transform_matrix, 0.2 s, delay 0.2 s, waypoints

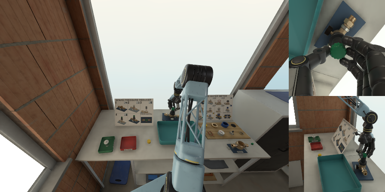R 672 -431 157, 0 0 -100, 100 4 0, 34, tips 0 -26 176, 30 19 176, 0 31 179, -30 19 176. Camera 24 170 858, 78 -30 -55, -36 -93 0
matrix: -0.039 0.999 0.002 0.672 0.999 0.039 -0.003 -0.431 -0.004 0.001 -1.000 0.157; gripper: 0.034; thumb: 0.000 -0.026 0.176; index: 0.030 0.019 0.176; middle: 0.000 0.031 0.179; ring: -0.030 0.019 0.176

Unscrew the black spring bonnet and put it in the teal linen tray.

matrix: -0.727 0.686 0.007 0.672 0.686 0.727 0.002 -0.431 -0.003 0.006 -1.000 0.157; gripper: 0.020; thumb: 0.000 -0.019 0.174; index: 0.030 0.020 0.177; middle: 0.000 0.019 0.176; ring: -0.030 0.020 0.177
